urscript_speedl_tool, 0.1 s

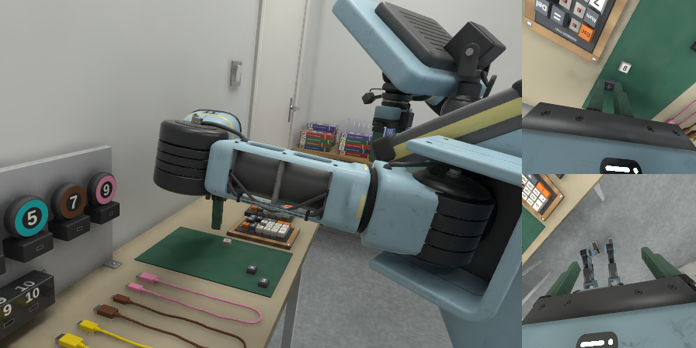R 331 165 887, 0 100 0, 68 0 73, 110. L -71 352 807, 0 100 0, -2 0 -100, 17. Base. Camera 398, 3 27 96, 99 -10 0

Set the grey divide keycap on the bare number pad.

speedl(in_tool([0.000, 0.000, 0.000, 0.00, 0.00, 0.00]), a=5) # right
rq_move(0) # right
speedl(in_tool([0.128, -0.052, -0.021, 0.01, -0.01, -1.58]), a=5) # left
rq_move(255) # left
set_base([0.000, 0.000, 0.00])
